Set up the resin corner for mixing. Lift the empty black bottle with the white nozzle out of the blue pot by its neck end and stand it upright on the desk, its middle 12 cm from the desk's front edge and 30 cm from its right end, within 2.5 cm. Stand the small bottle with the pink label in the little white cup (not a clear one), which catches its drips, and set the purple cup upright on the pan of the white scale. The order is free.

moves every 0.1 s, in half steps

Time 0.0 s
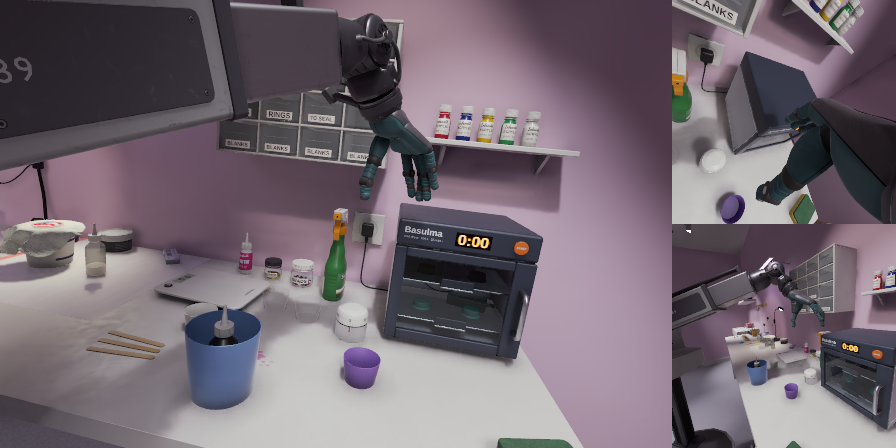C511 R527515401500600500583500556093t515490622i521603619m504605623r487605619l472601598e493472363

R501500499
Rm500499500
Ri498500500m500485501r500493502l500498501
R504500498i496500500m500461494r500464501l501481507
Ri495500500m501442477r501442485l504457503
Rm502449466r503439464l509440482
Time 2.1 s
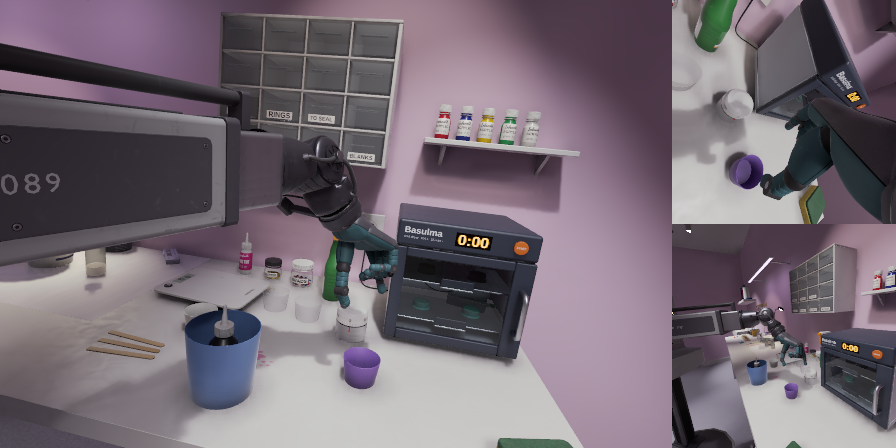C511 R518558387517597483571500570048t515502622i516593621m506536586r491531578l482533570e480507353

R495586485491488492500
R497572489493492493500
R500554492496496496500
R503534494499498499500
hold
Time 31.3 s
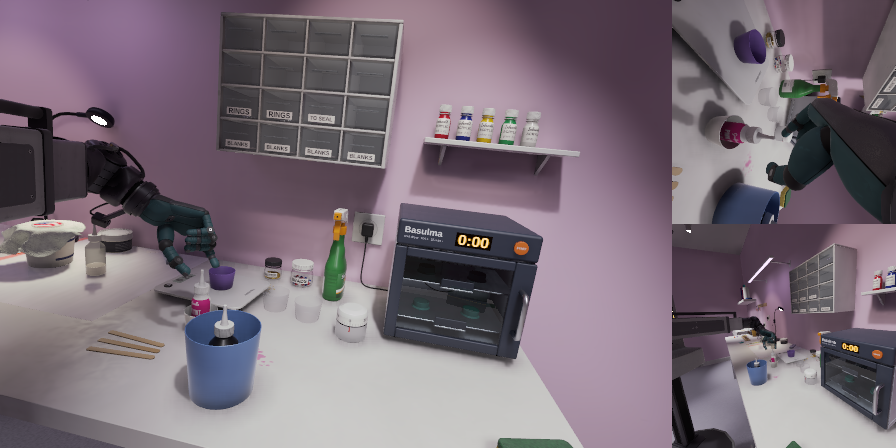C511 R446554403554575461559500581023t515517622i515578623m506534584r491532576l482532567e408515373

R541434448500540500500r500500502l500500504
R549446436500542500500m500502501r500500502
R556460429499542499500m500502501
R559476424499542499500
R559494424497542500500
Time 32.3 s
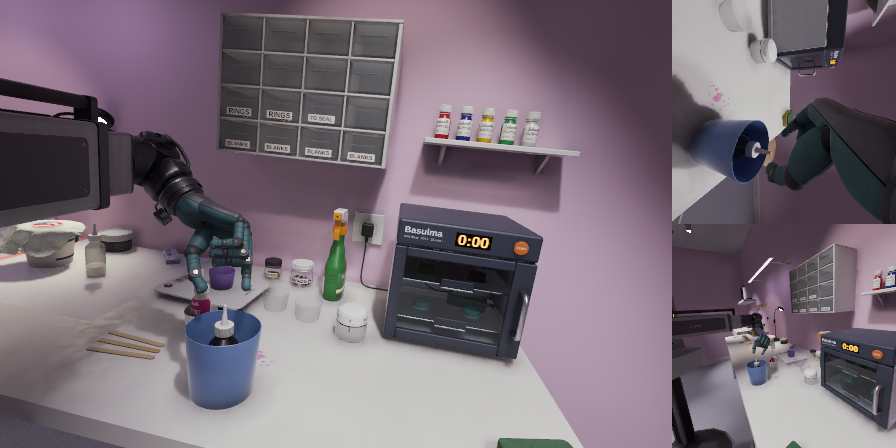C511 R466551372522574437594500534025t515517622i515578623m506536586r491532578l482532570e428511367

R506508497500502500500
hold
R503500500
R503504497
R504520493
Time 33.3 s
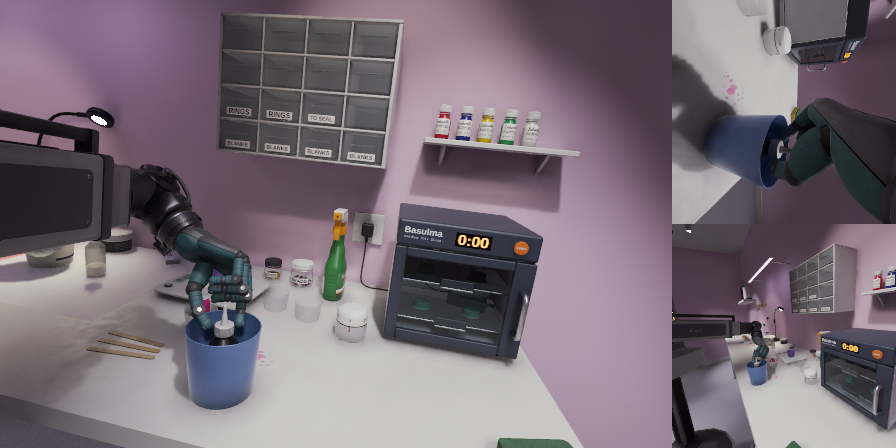C511 R467563369522574437594500533011t515526622i515567623m506536586r491532578l482532570e430521364

R504512496t500503500i500496500
Rt500499500i500502500
Rt501502498i501496499m500499499r500499498l501500500
Rt501505498i501496499m500498496r500499496l502499497
Rt501507499i501493499l502499496
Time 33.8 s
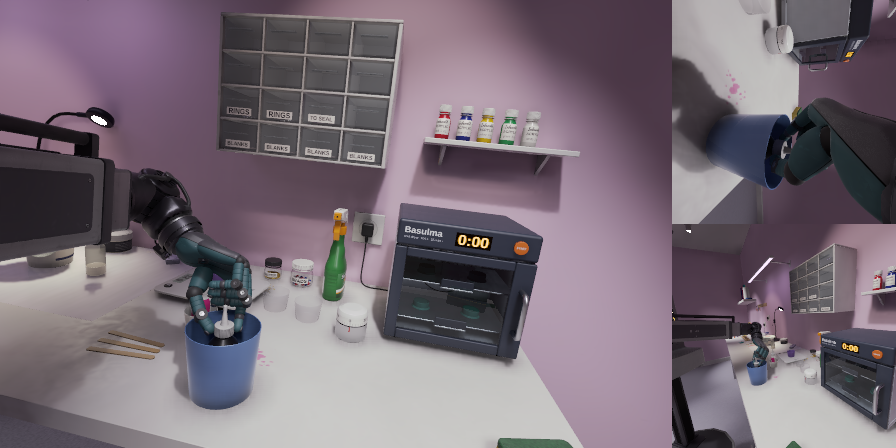C511 R468564368522574437594500533007t515529621i516566622m506535584r491531576l482531568e430522363

Rt500507499m500498496r500499496
R501498499m500498496r500499496l501500497
R501484499m500498496r500499496l501500497
R503466500i500493499m500499496r500499496l501500497
R503442500t501507498m500499496r500499496l501500497
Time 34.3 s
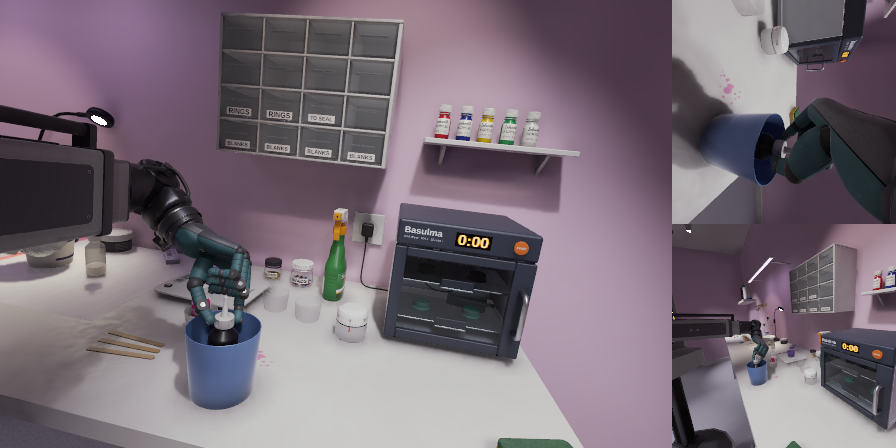C511 R467559368522575437594500533005t515529622i515566623m506533578r492530571l483531563e430519363

R504424498m500499496r500499496l501500497
R510408498t501510498i501491499m500500496r500499496
R518404498t501511497i501490498r500499496l500500498
R538416498499502499500t501513496i501489498m500500497r500500496l500500498
R559438496t502514495i502488497m500500496l500500498
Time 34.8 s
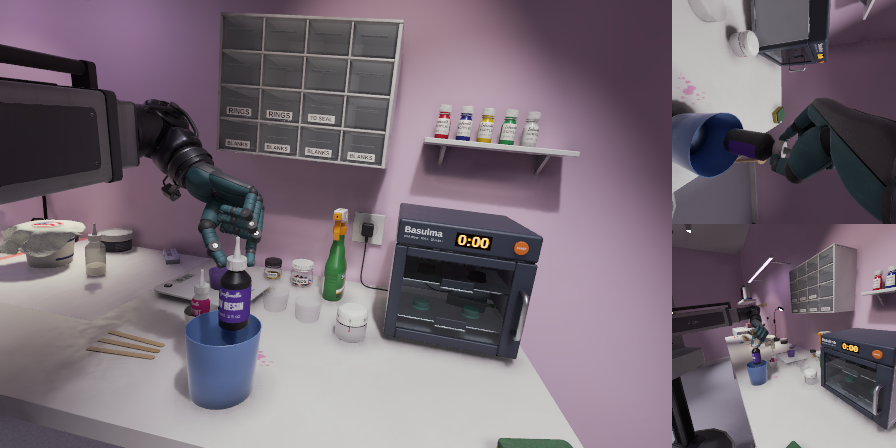C511 R473537368522575437595500533004t515530622i515565623m507533573r492528566l483531558e433502363

R582470492t502515495i502487497r500500497
R596498489r500500497
R602520489500500500500i502486497
R602534489500500500500
R597548490
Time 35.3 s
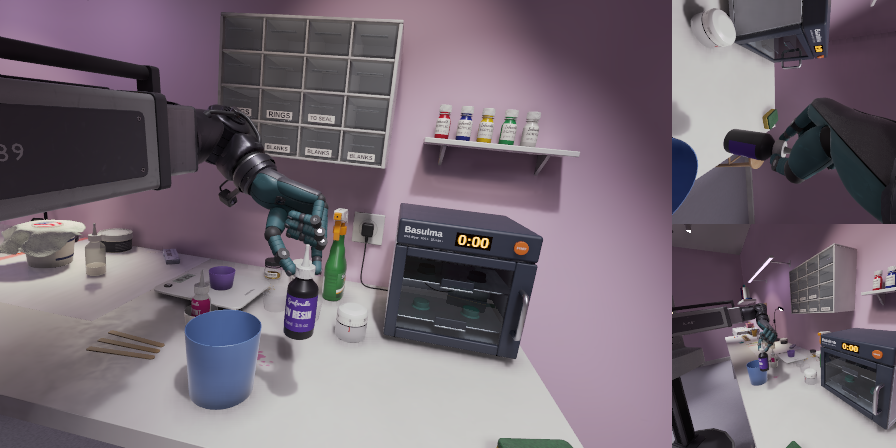C511 R497540365521574436595501532004t515530622i515565623m507533571r492528564l483531557e452501362

R595558491
R590564492
R583568494
R568568495
R552564497
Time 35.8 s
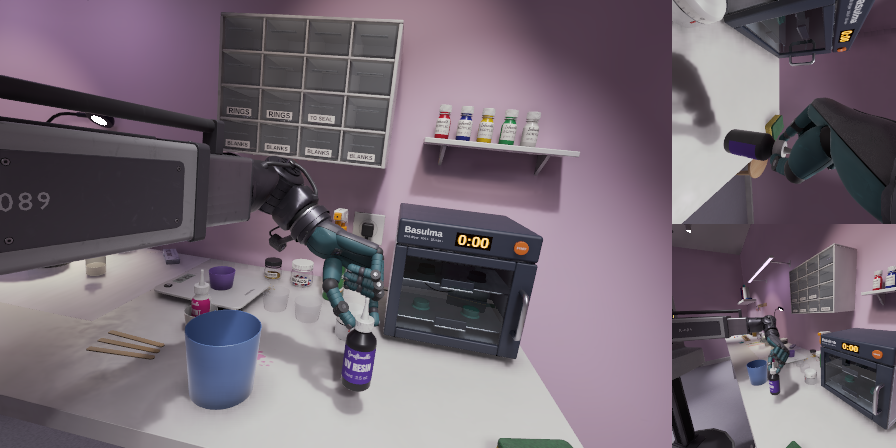C511 R517556364521574436595500532004t515530622i515565623m507533570r492528564l483531557e469514362

R532554498
R518540498
R507522498
R504508498
hold
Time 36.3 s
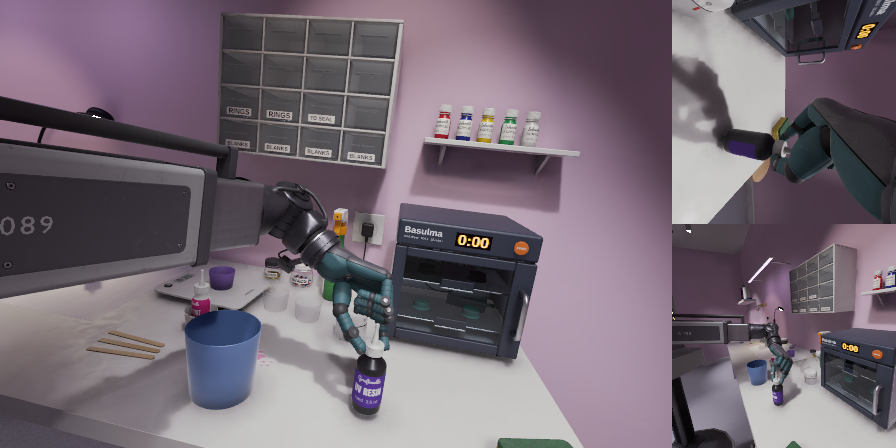C511 R520563364521574436595500532004t515530622i515565623m507533570r492528564l483531557e473522362

hold
hold
R501504501
R501508501
R500510503
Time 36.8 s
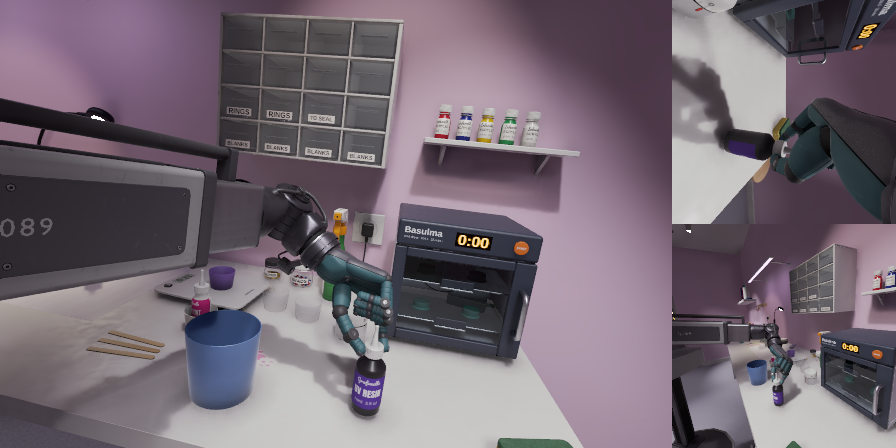C511 R520564364522574437595500532004t515530622i515565623m507533570r492528564l483531557e473522362

R500510503
R500512503
R500512503
R501500499
hold
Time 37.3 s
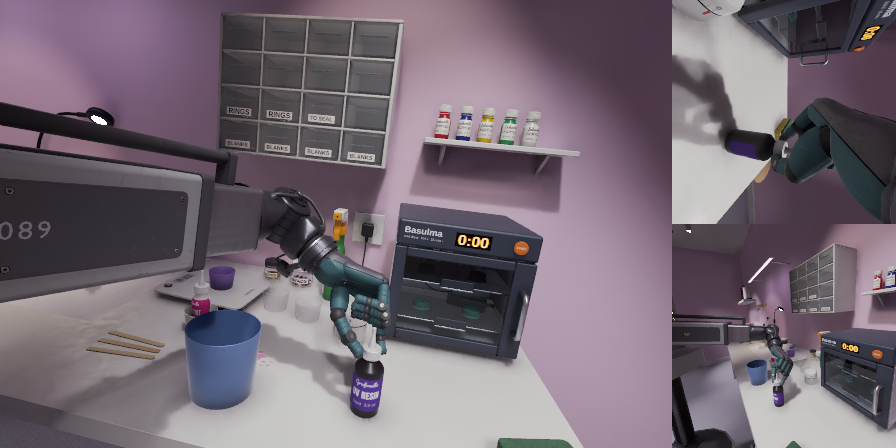C511 R520565364522574437595500532004t515530622i515565623m507533570r492528564l483531557e473524363

R506500497
R504500498
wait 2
Rt501511497i501489498l501500500
R501500499500498500500t501504499i501496499r500500499
R501500499500496500500t500499500i501500500r500500501l500500501
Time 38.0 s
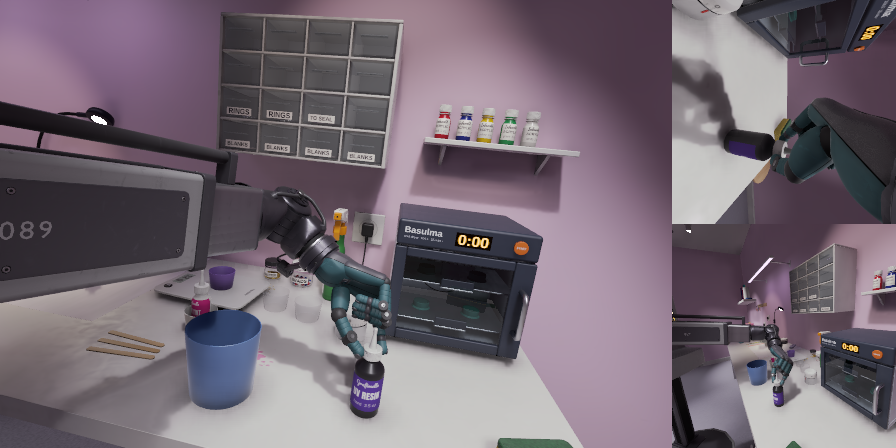C511 R520565364522574437594500533005t515529622i516565623m507533570r492528564l483530557e473523362

Ri500501500r500500501l500500501
R501502499500496500500i500501500r499500500
Rt500500499i499501500r500500499
R503500500501496501500t500498500i500503500
R503496500t501492500i500508500m500500503r500500503l500500502
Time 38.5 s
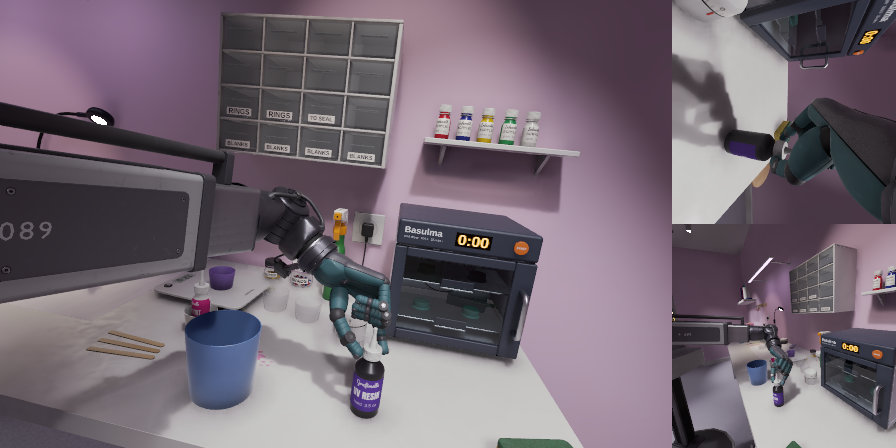C511 R520565364524575438593500536008t514527622i515568623m507533571r492528565l482530557e472523361

R502478504500498500500t501490500i500511500m500502506l500500506
R497454511500498500500t501500500i499500500m500501507r499502507l500500505
R495426520t500501500i500499500m500500508r499501506l500501508
R494408524t500498500i500502499m500501507r500501505
R494404530t499492500i500508500m500501506r500500504
